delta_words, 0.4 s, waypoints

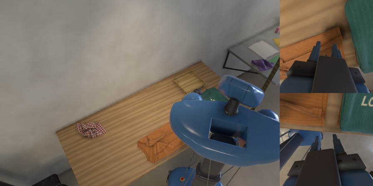R 614 1806 1155, -5 99 10, 67 -4 74, 40. L 435 1827 1342, -7 100 6, 100 7 -1, 37. Base. Camera 2741, -2 77 64, 100 3 0

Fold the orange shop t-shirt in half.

R left 31 down 27 away 4 tipnear 3 cw 8 tipright 1 L right 9 down 19 away 11 tipnear 1 ccw 15 tipright 3 B500500500
